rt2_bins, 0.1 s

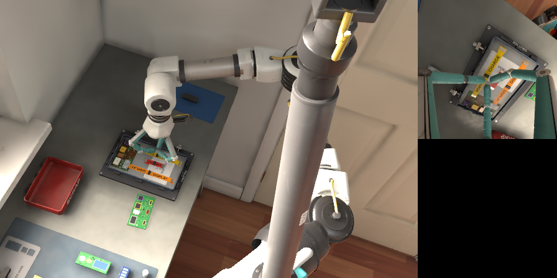R 565 -118 801, 0 0 -100, -54 84 0, 11, tips 0 -12 167, 11 6 168, -11 6 168. Camera -29 344 2037, 37 -42 -83, -62 -77 11

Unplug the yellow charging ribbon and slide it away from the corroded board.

0 128 128 126 128 128 128 238 128 128 128 128 128 128 128 128 128
